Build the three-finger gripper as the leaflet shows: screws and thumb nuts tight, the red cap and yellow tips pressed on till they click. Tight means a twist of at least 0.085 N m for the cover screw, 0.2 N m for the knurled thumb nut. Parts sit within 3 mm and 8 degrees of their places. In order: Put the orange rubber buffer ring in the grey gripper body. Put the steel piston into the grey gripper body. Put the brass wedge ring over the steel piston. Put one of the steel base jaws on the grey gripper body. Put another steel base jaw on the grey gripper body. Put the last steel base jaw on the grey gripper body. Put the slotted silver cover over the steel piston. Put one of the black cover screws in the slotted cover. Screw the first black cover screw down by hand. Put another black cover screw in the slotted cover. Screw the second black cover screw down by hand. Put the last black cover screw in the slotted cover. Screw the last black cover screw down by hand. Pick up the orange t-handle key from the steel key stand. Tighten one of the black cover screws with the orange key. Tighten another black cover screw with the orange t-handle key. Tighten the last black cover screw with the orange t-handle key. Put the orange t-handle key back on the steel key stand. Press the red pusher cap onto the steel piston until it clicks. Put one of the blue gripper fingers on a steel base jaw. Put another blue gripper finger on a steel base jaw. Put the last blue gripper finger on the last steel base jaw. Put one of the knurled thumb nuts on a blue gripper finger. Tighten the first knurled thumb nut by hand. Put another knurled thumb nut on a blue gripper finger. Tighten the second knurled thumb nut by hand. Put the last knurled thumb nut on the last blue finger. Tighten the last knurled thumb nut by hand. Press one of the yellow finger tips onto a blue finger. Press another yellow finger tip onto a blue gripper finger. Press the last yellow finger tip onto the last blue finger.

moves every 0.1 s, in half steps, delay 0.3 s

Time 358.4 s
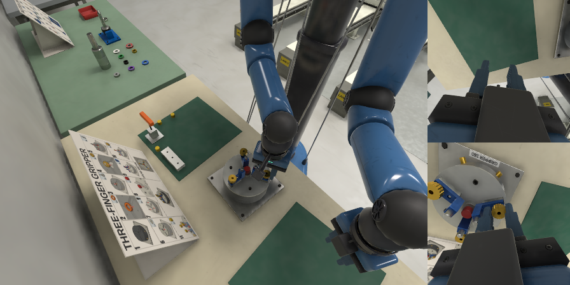C555 R536660335501600500588499453025e530592414 L564637276500600500474500596035e589598350

R500500500502608501500
R500500500502610501500
R499500502502610501500
R499500502502608501500
R499500502502608501500
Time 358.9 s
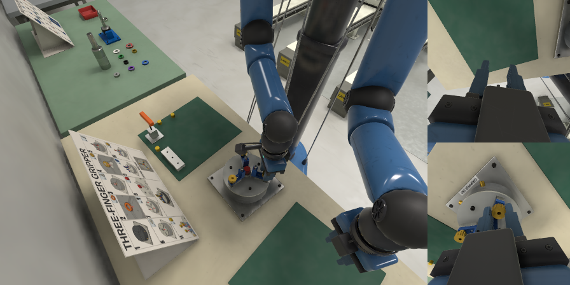C555 R536660335501600499504499400025e530592415 L564637276500600500474500596035e589598350

R499500502502608501500
R499500502500608500500
R499500502500608500500
R500500500503608499500
R500500500503610499500
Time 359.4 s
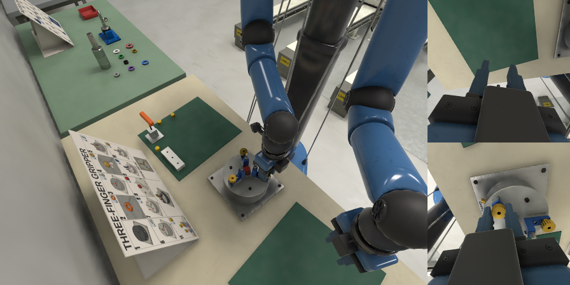C555 R536660335500600500415500447025e530592414 L564637276500600500474500596035e589598350

R499500502500610500500
R499500502500608500500
R499500502500608500500
R499500502500608500500
R499498502502608501500
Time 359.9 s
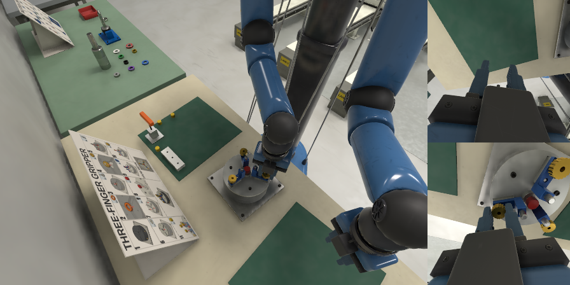C555 R536660335500600501417500555025e530592414 L564637276500600500474500596035e589598350

R500498500502608501500
R500498500502608501500
R499498502500608500500
R499498502500608500500
R499498502502608501500
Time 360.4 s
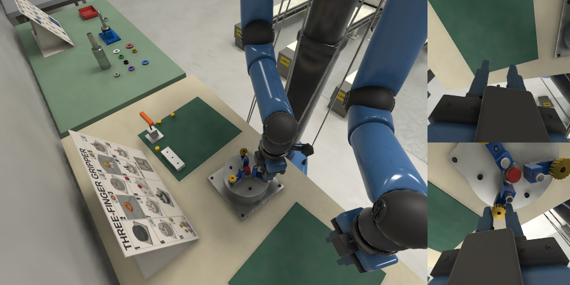C555 R536660335501600501505499600025e530592414 L564637276500600500474500596035e589598350

R500498500502610501500
R500498500502602501500
R500498500502562501500
R499498502500520500500
hold
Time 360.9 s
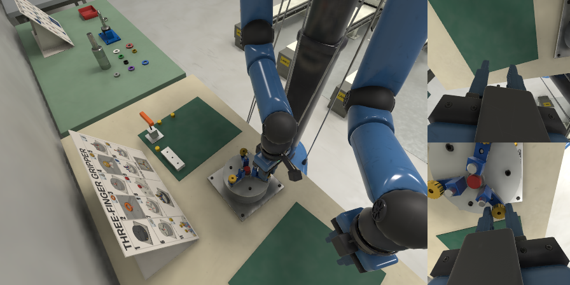C555 R536660335501600500584499554025e530592414 L564637276500600500474500596035e589598350

hold
R500498500500500500514
R500498500500500500505
hold
hold
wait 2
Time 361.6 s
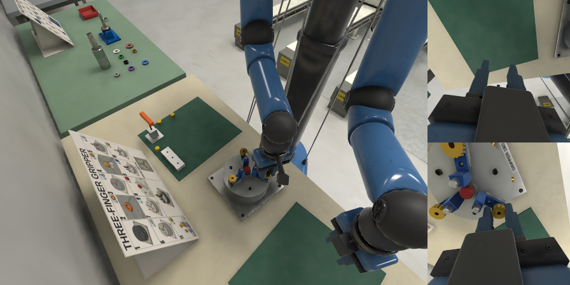C555 R536660335501600500596499530025e530592414 L564637276500600500474500596035e589598350

R499500502500492500500
R499500502500454500500
R500500500500414500500
R500500500500396500500
R502500501500392500500
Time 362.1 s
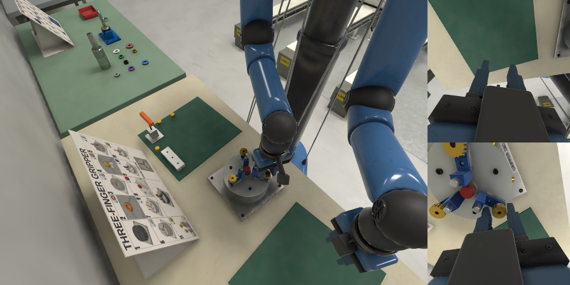C555 R536660335501600500593499537030e530592414 L564637276500600500474500596035e589598350

R502500501498390499500
R500500500498392499500
R499500502500392500500
R499498502500392500500
R500498500500392500500
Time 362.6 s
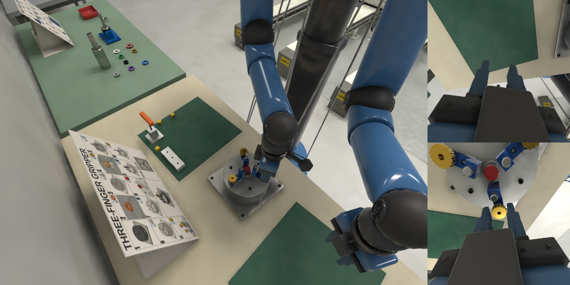C555 R536660335501600501529499596030e530592414 L564637276500600500474500596035e589598350

R500500500500392500500
R500500500500392500500
R500500500500392500500
R500500500499392497500
R500500500499390497500
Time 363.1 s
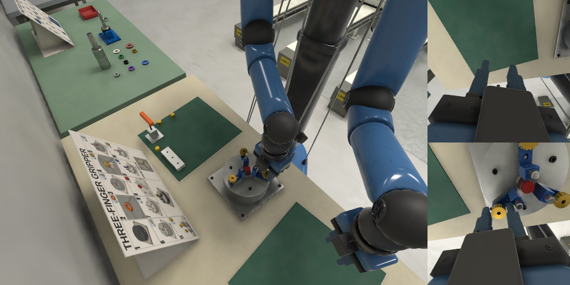C555 R536660335500600501425499566030e530592414 L564637276500600500474500596035e589598350

R499500502500392500500
R500498500499392502500
R500498500500392500500
R502500501500392500500
R500500500498392499500
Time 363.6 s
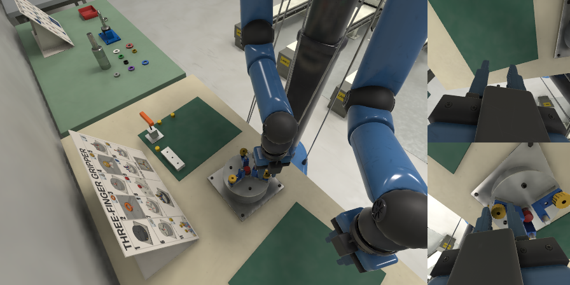C555 R536660335500600500402500479030e530592414 L564637276500600500474500596035e589598350

R500500500498392499500
R500498500500390500500
R500498500500390500500
R500500500498392499500
R500500500498392499500
